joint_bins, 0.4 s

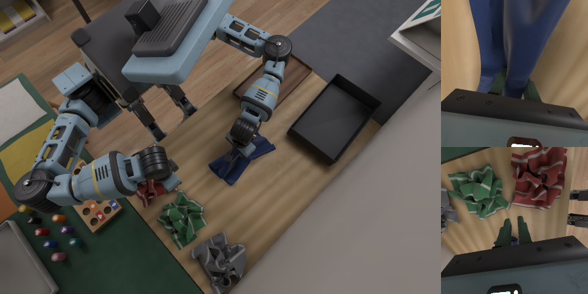R joints 146 53 -96 116 -73 95 -24, 452 -238 149, 0 -1 -100, -100 3 0, 15. L joints 127 18 -97 92 93 -84 -18, 518 39 17, -1 -1 -100, -100 4 1, 33. Torso joints 306. Base. Camera 701 -241 1004, -23 23 -94, 70 71 0

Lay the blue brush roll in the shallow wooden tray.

128 128 128 128 128 128 128 34 130 128 130 128 130 126 128 71 128 128 128 128
